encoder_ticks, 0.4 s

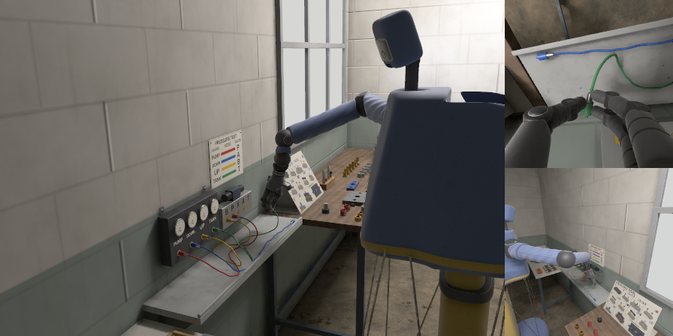R joints 99 66 -117 109 -62 -19 54, 744 -515 123, 30 -11 -95, 25 97 -3, 7, tips 0 -16 175, 15 13 177, -15 14 177. Torso joints 828. Base. Camera -99 1441 841, 42 -88 -24, -91 -42 -4
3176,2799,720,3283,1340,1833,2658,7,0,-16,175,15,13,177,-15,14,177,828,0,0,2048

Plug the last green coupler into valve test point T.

3188,2706,734,3174,1259,2029,2472,0,0,16,158,15,-10,165,-15,-11,166,828,0,0,2048
